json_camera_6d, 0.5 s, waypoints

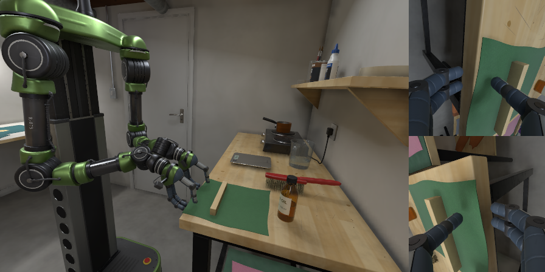R -59 239 676, 53 85 0, -76 48 44, 40, tips 0 -29 145, 12 28 147, -12 28 147. L -11 204 816, 55 84 4, 79 -49 -37, 39, tips 0 29 145, 12 -28 147, -12 -28 147. Base. Camera 1318, 4 -97 -26
{"right": {"position": [-0.059, 0.239, 0.676], "rotation": [-0.373, 0.227, -0.900, -0.763, 0.477, 0.436], "gripper": 0.040, "thumb": [0.000, -0.029, 0.145], "index": [0.012, 0.028, 0.147], "middle": [-0.012, 0.028, 0.147]}, "left": {"position": [-0.011, 0.204, 0.816], "rotation": [0.289, -0.236, 0.928, 0.787, -0.494, -0.370], "gripper": 0.039, "thumb": [0.000, 0.029, 0.145], "index": [0.012, -0.028, 0.147], "middle": [-0.012, -0.028, 0.147]}, "base": [0.000, 0.000, 0.000]}

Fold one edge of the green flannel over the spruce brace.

{"right": {"position": [-0.058, 0.259, 0.682], "rotation": [-0.371, 0.228, -0.900, -0.751, 0.496, 0.436], "gripper": 0.040, "thumb": [0.000, -0.029, 0.146], "index": [0.012, 0.028, 0.147], "middle": [-0.012, 0.028, 0.147]}, "left": {"position": [-0.010, 0.224, 0.820], "rotation": [0.294, -0.235, 0.926, 0.775, -0.509, -0.375], "gripper": 0.039, "thumb": [0.000, 0.029, 0.145], "index": [0.012, -0.028, 0.147], "middle": [-0.012, -0.028, 0.147]}, "base": [0.000, 0.000, 0.000]}
